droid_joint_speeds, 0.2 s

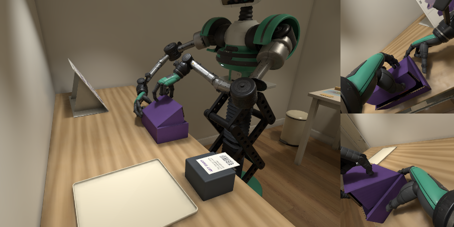R joints 61 51 -90 78 -20 35 146, 492 -109 59, -31 79 -52, 93 36 -1, 96, tips 15 -12 123, 23 107 124, 6 106 125, -10 40 66, -21 39 59. L joints 51 16 -72 112 8 -96 72, 437 -58 136, 15 0 -99, -99 4 -15, 56, tips 15 -9 124, 23 -80 125, 6 -80 125, -10 -40 66, -22 -39 60. Torso joints 320. Base. Camera 830 833 475, -40 -83 -39, -90 44 1

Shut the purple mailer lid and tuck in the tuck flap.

[0.00, 0.00, 0.00, 0.01, 0.00, 0.00, 0.00, 0.00, 0.000, 0.000, 0.000, 0.000, 0.000, 0.000, 0.000, 0.000, 0.000, 0.000, 0.000, 0.000, 0.000, 0.000, 0.000, -0.06, 0.04, -0.11, -0.02, -0.18, 0.11, 0.07, 0.57, -0.002, -0.009, 0.003, 0.000, 0.000, 0.000, 0.000, 0.000, 0.000, 0.000, 0.000, 0.000, 0.000, 0.000, 0.000, 0.000, 0.000, 0.000, 0.00]
